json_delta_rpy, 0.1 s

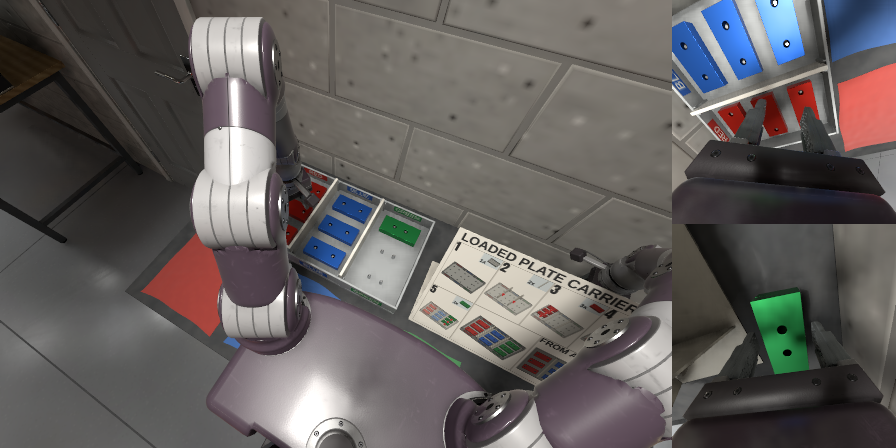R 507 -412 40, 0 0 -100, 99 -14 0, 74. L 340 342 146, 1 0 -100, -86 50 -1, 50. Base. Camera 2 32 819, 44 24 -86, 48 -88 0

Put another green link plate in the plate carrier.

{"right": {"position": {"x": 0.1, "y": -0.6, "z": 0.1}, "grip": 0.36}}
